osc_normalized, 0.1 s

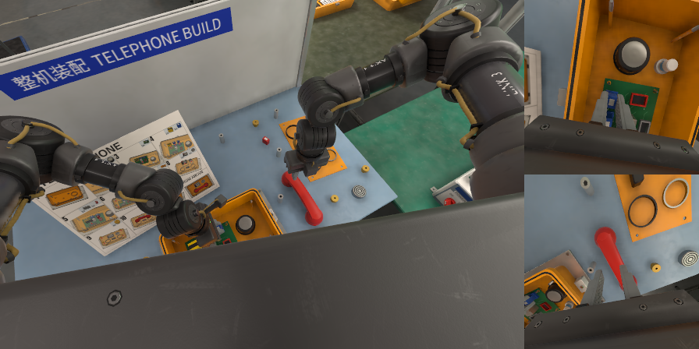R 399 -181 932, 0 1 -100, 9 -100 -1, 30. L 295 95 857, 8 -26 -96, -96 -29 0, 15. Base. Camera 110 -10 1559, 44 -8 -89, -17 -99 0

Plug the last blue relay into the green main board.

[0.000, 0.000, 0.000, 0.000, 0.000, 0.000, 0.46, 0.000, 0.000, -0.008, 0.000, 0.000, 0.000, 0.88, 0.000, 0.000, 0.000]
